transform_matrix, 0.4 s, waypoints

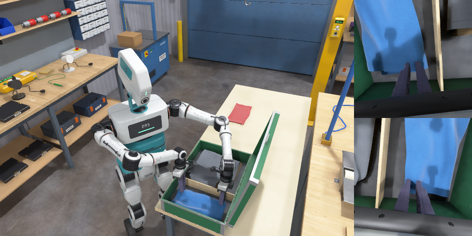R 370 105 53, 17 -5 -98, 57 -81 14, 14. L 563 255 54, 5 -13 -99, -57 81 -14, 14. Base. Camera 1316 -389 1319, -73 37 -57, 48 88 -4
right matrix: 0.805 0.570 0.165 0.370 0.584 -0.810 -0.053 0.105 0.104 0.139 -0.985 0.053; gripper: 0.014
left matrix: -0.819 -0.571 0.055 0.563 -0.573 0.808 -0.134 0.255 0.032 -0.141 -0.989 0.054; gripper: 0.014
base: 0.000 0.000 0.000

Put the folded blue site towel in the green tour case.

right matrix: 0.805 0.569 0.165 0.371 0.584 -0.810 -0.054 0.105 0.102 0.140 -0.985 0.049
left matrix: -0.819 -0.571 0.055 0.563 -0.573 0.809 -0.134 0.255 0.033 -0.141 -0.989 0.051
